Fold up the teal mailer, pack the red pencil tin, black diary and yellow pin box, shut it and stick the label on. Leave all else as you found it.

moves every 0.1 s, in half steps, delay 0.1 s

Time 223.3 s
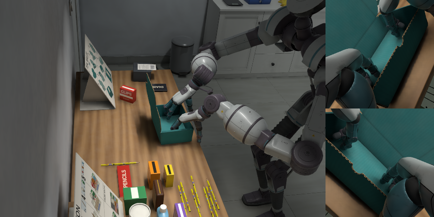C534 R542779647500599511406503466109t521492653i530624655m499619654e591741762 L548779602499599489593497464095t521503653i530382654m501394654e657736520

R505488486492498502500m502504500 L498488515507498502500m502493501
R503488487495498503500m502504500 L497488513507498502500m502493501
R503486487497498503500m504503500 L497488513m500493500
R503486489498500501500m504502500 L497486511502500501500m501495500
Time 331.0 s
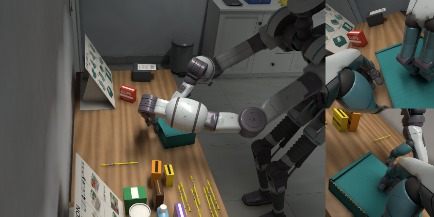C534 R542762623513599504416513447063t522516653i530599654m506600654e590754732 L505773612523597507534499406044t521474653i530409654m506409654e606723562

R499454504t500500499i500498500m500497500 L490428486t500490500i500511500m500511500e489460489
R498468525499504504500t500504499i500497500m500499499 L499412482t500499499i500502499m500502499e494460477
R493484552498506509500t500499500m500499500 L503406481t501494498i500504499m500503499e496460478
R486494578495508514500t500503500i500496500m500495500 L502420485t500501500i500501500m500502500e495466483
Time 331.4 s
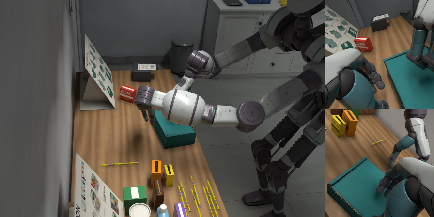C534 R541754627511599504415511448051t522522653i530593654m506594654e590751736 L503757608523597507533499406026t521465653i530419654m505419654e604715558

R482494596494510518500t500504500i500496500 L503436487t500499501i500502501
R483494606494512518500t500504500m500496500 L520468480501498502500t499500502i500502501
R483492606496510518500t500500501i500501500m500499500e543492606 L539488467500496508500t500499500i500501500
R482492604496510518500t500506499i500496499m500498499e547488607 L561502448499492513500t501492498i500506498m500503499
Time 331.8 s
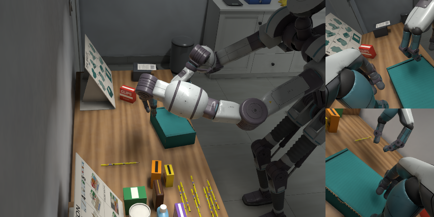C534 R537753645500600499411500454043t522526653i530589654m506589654e596752752 L504746606522597507533499406023t521464653i530421655m506421654e605713554

R484492604497512519500t499500500i500499500m500499500e555486603 L575500439500490515500t500498500i500502500m500501500
R485494606497512519500t500502499i500500501 L582502435502490516500i500499500
R483492606494510518500t500506499i500498500m500498500 L582502435502492516500t499503501i500497501m500499501
R481494607494510518500t500501500i500499500m500500501 L580504437500492515500
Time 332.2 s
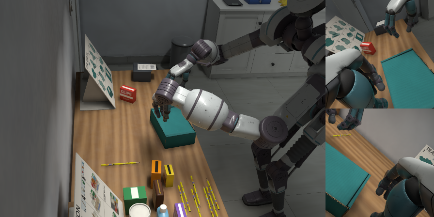C534 R533751667485599497409485461040t521528653i530588654m506588654e607749775 L519746593510599507540503408018t522461653i530423654m506423654e624721535

R481494607497512519500t500499501i500501500m500501500 L577502440500492515500
R483496606497512519500i500502500 L567504447501492512500
R483494606494512518500e573456588 L551502457502494508500
R483496606494512518500e574450584 L527502478501496504500e537496476
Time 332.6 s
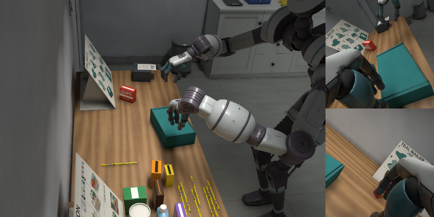C534 R528749690471596495409471469039t521528653i530588654m506588654e623743795 L534746581498600507545508411020t521462653i530421655m506422655e646726519

R481496607495512520500
R481496607497512519500
R481496607497512519500
R482494602497510519500
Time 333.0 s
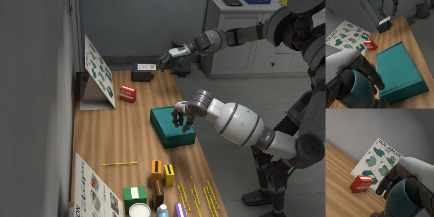C534 R524748713458590494412458478040t521528653i530588654m506588654e639733812 L538747578495600508546509412020t521462653i530421655m506422655e652725516

R484496602496510518500
R484496604494512518500
R482498604495512520500e575516509 L500500500
R482502602497512519500
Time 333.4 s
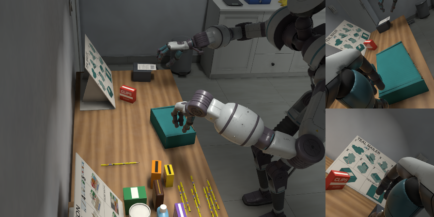C534 R520746735445584494417445487040t521528653i530588654m506588654e655727820 L538747578496600508546509412020t521462653i530421655m506422655e652725516

R483508598496512518500
R483526577497510513500
R485546554499508511500
R486556526
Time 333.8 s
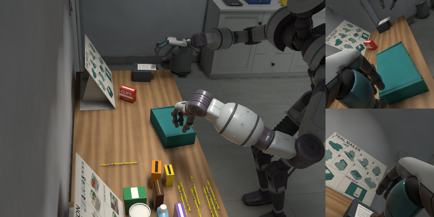C534 R515747755435576496424435494040t521528653i530588654m506588654e669734818 L538746578496600508546509412020t521462653i530421655m506422655e651725516

R489558507
R491556498e505540474
R493552498e506536476
R498532499e504522482
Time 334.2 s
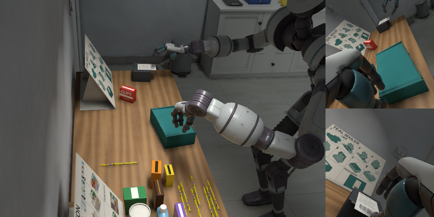C534 R513759758433574497426433496040t521528653i530588654m506588654e672745812 L538747578496600508546509412020t521462653i530421655m506422655e651725516

R500512500e504508493
Re502500499
hold
hold
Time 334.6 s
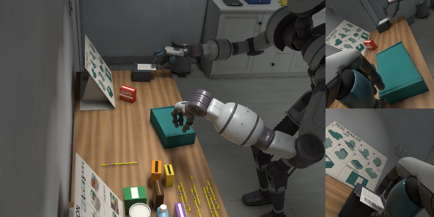C534 R512763758433574497426433496040t521528653i530588654m506588654e672748810 L538747578496600508546509412020t521462653i530421655m506422655e651725516

hold
R492506500
R485512500
R483514498
R481510499
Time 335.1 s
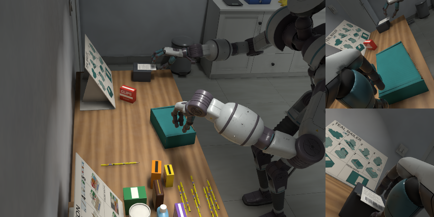C534 R511765758433574497426433496040t521528653i530588654m506588654e671748809 L538746578496600508546509412020t521462653i530421655m506422655e651725516

R481506499
R481502499498500501500
R481500499
R481498499
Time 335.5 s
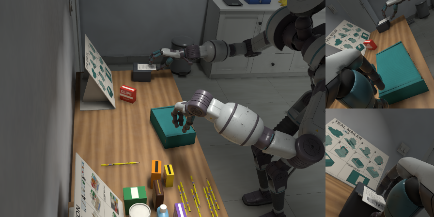C534 R507766758433574497426433496040t521528653i530588654m506588654e667750808 L538747578496600508546509412020t521462653i530421655m506422655e651725516

hold
R496502501
R500500500
hold
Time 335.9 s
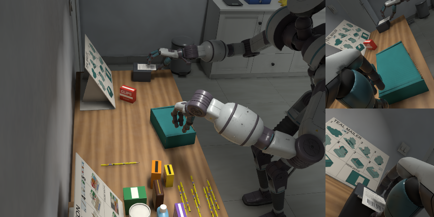C534 R504766757433574497426433496040t521528653i530588654m506588654e665750807 L538746578496600508546509412020t521462653i530421655m506422655e651725516

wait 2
Rt500504500i500498500m500497500
R502498499t500506500i500496500m500496500
Rm500496500
R502498501t500505500i500496500m500496500
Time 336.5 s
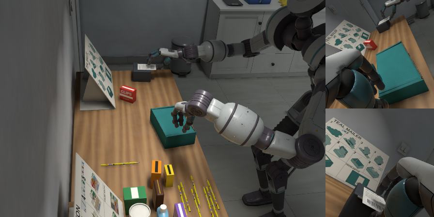C534 R504766757433574497426433496035t521531653i530586654m506586654e665750807 L538747578496600508546509412020t521462653i530421655m506422655e651725516

R502498501t500504500i500496500m500496500
Rt500504500m500496500
R502498499t500504500i500496500m500496500
R504498499t500504500i500496500m500496500
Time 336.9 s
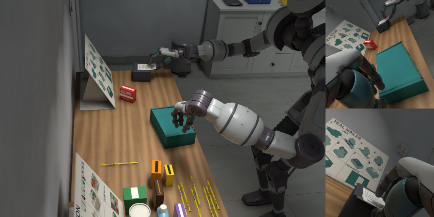C534 R505765757433574497426433496024t522536653i530582654m506581654e666750807 L538747578496600508546509412020t521462653i530421655m506422655e651725516

Rt500504500i500496500m500496500
R502498499t500505500i500496500m500496500e500492506
R502496501t500505500i500496500m500496500
Rt500505500i500496500m500495500
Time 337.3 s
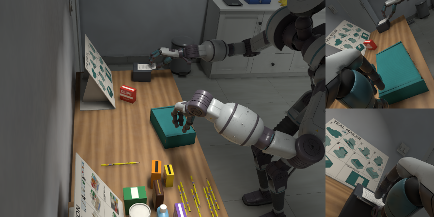C534 R505765757433574497426433497015t522541653i530577654m506576654e666749808 L538747578496600508546509412020t521462653i530421655m506422655e651725516

R502498499t499505500i500496500m500495500
R502498499t499505500i500496500m500495500
R502498499t500505500i500496500m500495500
R502498499t500504500i500496500m500495500
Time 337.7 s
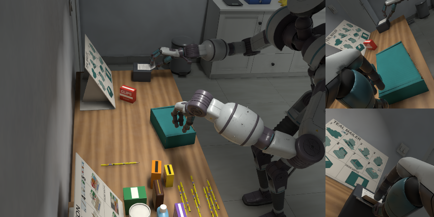C534 R506764758433574497426433496003t521547654i530572654m506570654e666748809 L538747578496600508546509412020t521462653i530421655m506422655e651725516

Ri500496500m500499500
Ri500495500m500500499
Rt501506499i500499500m500497499
Rt501512496i500495498m500495498
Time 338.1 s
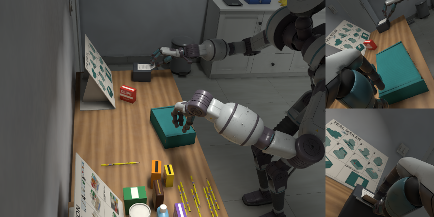C534 R506764757433574497426433496000t521549654i530568655m506569655e666748809 L538747578496600508546509412020t521462653i530421655m506422655e651725516

Rt502519493i500491495m500493497
R500498500t502520492i500489495m501492497
R504490501
R510478499t502517494i499489496
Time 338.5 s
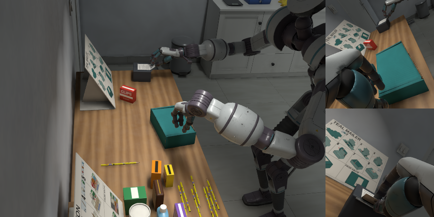C534 R506764758433574497426433496000t521552653i530568654m506568655e666748809 L538747578496600508546509412020t521462653i530421655m506422655e651725516

R512470499
R513466501m500492496
R515456502
R519444501
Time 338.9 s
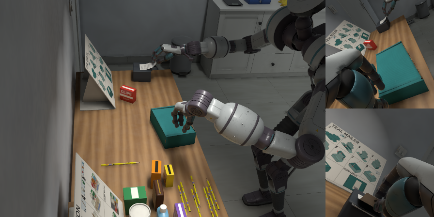C534 R508758757433574497426433496000t521553653i530568654m506567655e667745811 L538746578496600508546509412020t521462653i530421655m506422655e651725516

R522436498t501511496i500492497m500495497
R524436489e501458527
R525446462501498502500e493476514
R525460431501496502500m501495498
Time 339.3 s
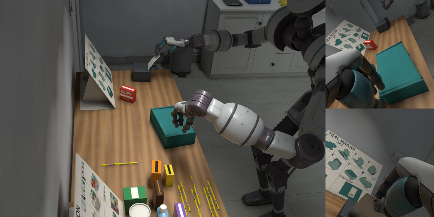C534 R513745757433574496426433496000t521552653i530568654m505567654e668736817 L538747578496600508546509412020t521462653i530421655m506422655e651725516

R521476409499494504500t501513496
R520486397499494504500
R521494393499494504500t501514495i499491496m500494497e467544463
R521492393499494504500t501512495i499492497e465544462
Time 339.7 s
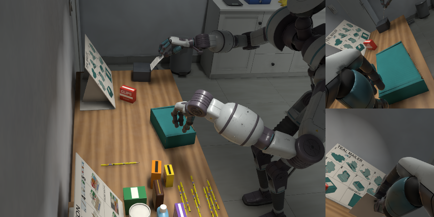C534 R518739739431572494428431494000t521552653i530568654m506568655e664741813 L538747578496600508546509412020t521462653i530421655m506422655e651725516

R521494395499492504500t501514495i499490497
R521494395499492502500t502516494i499489496m501493497
R521492395499492502500t502517494
R519494393499494504500t502515494i500490496m501494497e461552440
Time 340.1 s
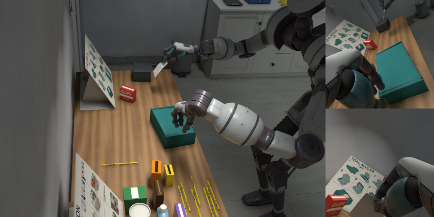C534 R523738716430570491430429491000t521552653i530567654m505567654e656752803 L538747578496600508546509412020t521462653i530421655m506422655e651725516

R518496396499494504500t501514495i500492496
R516496398499492504500t502515494i500491496
R513500403499492502500t502517494i499490496m500493497
R510500406499494502500t501511497i499493498m500495498e466544428
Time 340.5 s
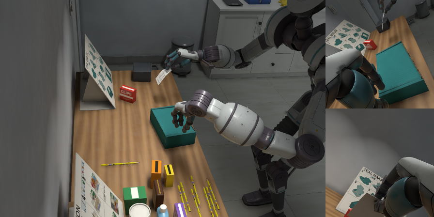C534 R527736690428568487433427488000t521552653i530568654m506567655e646766785 L538747578496600508546509412020t521462653i530421655m506422655e651725516

R508502407499494504500e468540428
R506504407499494504500t501511496i500492497e472536427
R505504410499494502500e476534426
R505504412499494502500e478530427
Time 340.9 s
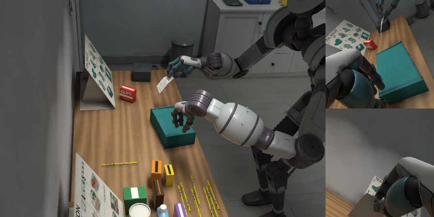C534 R529737673427566484435425486000t521552653i529568654m506567655e641773772 L538747578496600508546509412020t521462653i530421655m506422655e651725516

R505506410499494502500e480528427
R505504410499494504500e482524426
R505504410499494504500e485522427
R505504412499494502500e485520427
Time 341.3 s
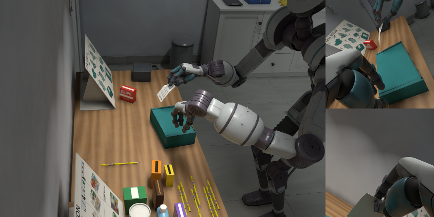C534 R530738653426564481438424484000t521552653i530567654m506567655e637779756 L538746578496600508546509412020t521462653i530421655m506422655e651725516

R505504412499494502500e487518429
R503504412499494504500e488514431
R503504420499494504500e490510439
R506504436499494502500t501513496e493508452
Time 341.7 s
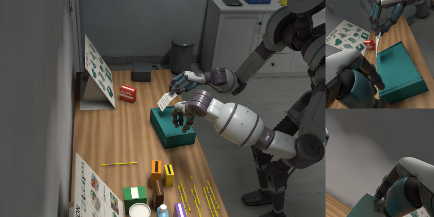C534 R531739631425562477441422481000t521552653i530567654m506567655e633784736 L538747578496600508546509412020t521462653i530421655m506422655e651725516

R503502464e497502474
R501500489t501512496
hold
hold
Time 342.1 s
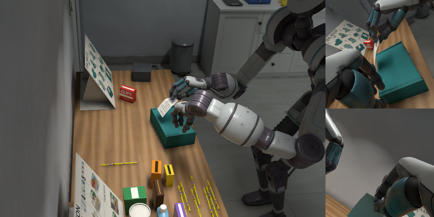C534 R531739624425561476442421481000t521552653i530568654m506567655e633784733 L538746578496600508546509412020t521462653i530421655m506422655e651725516

R498518501500502500500
R496536501500506500500
R498542501500506500500m501494497
R503534503500504500500
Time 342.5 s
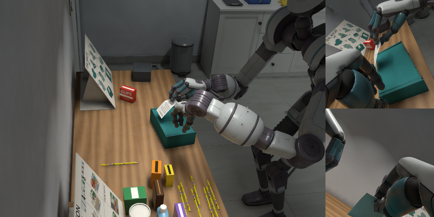C534 R531743625425562477441421482000t521552653i530568654m506567655e635785732 L538747578496600508546509412020t521462653i530421655m506422655e651725516

R509530504e520508507
R512524505e519506509
R514524505e521506509
R514522505e521504509 L499500504
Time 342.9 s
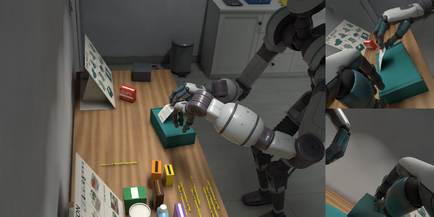C534 R533750626424562478441421483000t521552653i530568654m506567655e642787733 L538747578496600508546509412020t521462653i530421655m506422655e651725516

R511522503501500498500e515504508 L490504523500502500500
R511520503501500496500e510502506 L479506547
R509520504500500494500 L467510571498502499500
R510518506502500493500 L461510587498504499500
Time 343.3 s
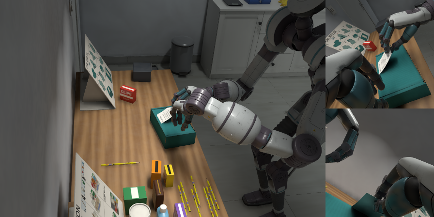C534 R535754626425563479439423483000t521552653i530568654m506567655e645788735 L535747585496600508545509411020t521462653i530421655m506422655e645727521

R509518504502500493500 L459512594498504499500
R509518504502500493500 L459512594498502499500
R509518502502500491500 L461512595498504501500
R509516504502500491500 L461512593498504501500e444502554
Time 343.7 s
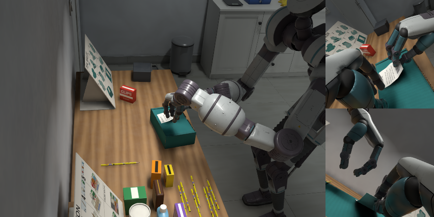C534 R537758627428567480436425482000t521552653i530568654m506567655e646788735 L527750602498600506543506410020t521462653i530421655m506422655e634729530

R507510502 L468520581
L475530563498502501500
L489540536
L499542513
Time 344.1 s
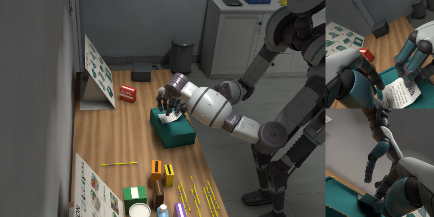C534 R539761628431569480433428481000t521552653i530568654m506567655e647788736 L520754620499600504541505409020t521462653i530421655m506422655e624730541

L504540501
L504534499
L502530499
L500528500
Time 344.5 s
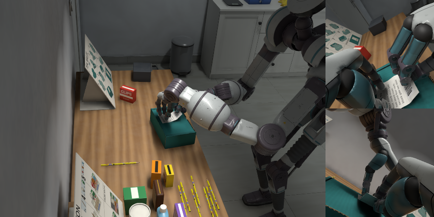C534 R539760628431569480433428481000t521552653i530568654m506567655e646788736 L520763622498600504541505409020t521462653i530421655m506422655e625734542

L500528500
Ri499491497 L500536500
Rt501514495i499490496 L500538500
Rt501516494i500489495m500493496
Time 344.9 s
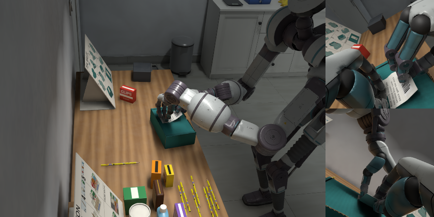C534 R539760628431569480433428481000t521552653i530568654m506567655e646788736 L520764621498600504541504409019t522461653i530421655m506422655e626734543

hold
hold
Rt501512496i499491497m500495498 Lt500503502
Rt500504499i499497499m500498499
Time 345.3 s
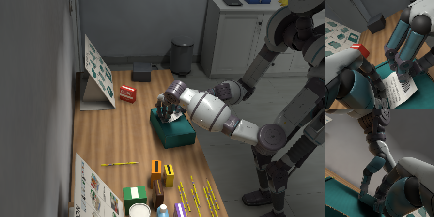C534 R539760628431569480433428481000t522552653i531568654m506567654e647788736 L521764621498600503541503409019t521461652i530421655m506422655e625734543

Rt500499500i499500500m500501500 Lm501499499
Ri500501500
Rt500499500m500501500 Lt500504501
Rt500499500i500501500m500501500
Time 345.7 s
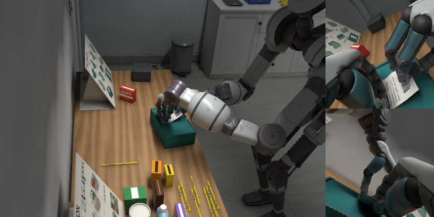C534 R539760628431569480433428481000t522550654i530569654m505568654e647788736 L521764621498600503541503409019t521461653i530421655m506421654e625734543

Rt500497500i500503500m500503500 Lm499500501
Rt500491499i500507500m500507500 Lt500505502
Rt500486499i500510500m500509500
Rt499485498i500509500m500508500 Lm500501500
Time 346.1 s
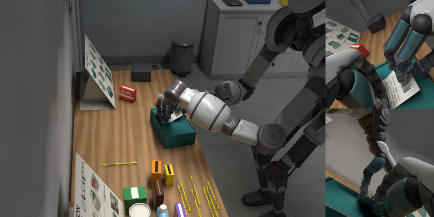C534 R539760628431569480433428481005t522547654i530572654m505571654e646788736 L520764621498600503541503409020t521461653i530421655m506421655e625734543

Rt499488498
Rt498492499i500501500 Lt499506501
Ri500499500 Lt498506501
Rt497497500
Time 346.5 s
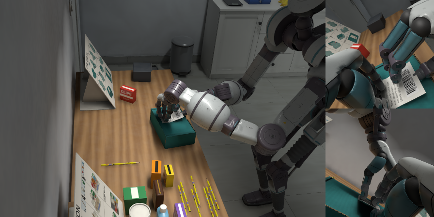C534 R538761627430569480433428481026t523533652i530581654m505579654e646788735 L520764621499600503541503409019t523461653i530421655m506422655e625734543

R502500501t497499501
R511500503t497500501 Lt498506502
R519500507501500498500t497502501
R521500509501500496500t500505501 Lt497507502
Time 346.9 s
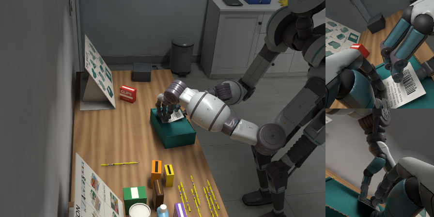C534 R540760628431569480433428481028t520531653i530579654m505579654e647789736 L520764622498600503541503409019t522461653i530421655m506422655e625734543

R519502507501500496500t501505500e507500511 Lt498507501
R519502507501500496500e507500512 L498538499
R521498509503500495500e507500511
R525484514503498489500e494496508
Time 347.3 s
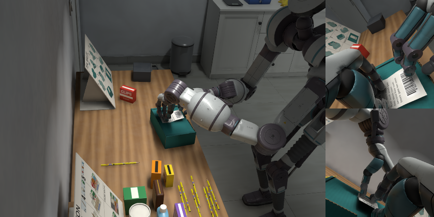C534 R546759630432571481432430480023t521536653i530579654m505579654e650789739 L521764622498600503541503409020t521462653i530421655m506422655e625734543

R520468521506496484500t501500500e471488516
R495466543509486481500
R471472562513476478500
R456476574515472477500 Lt498507502
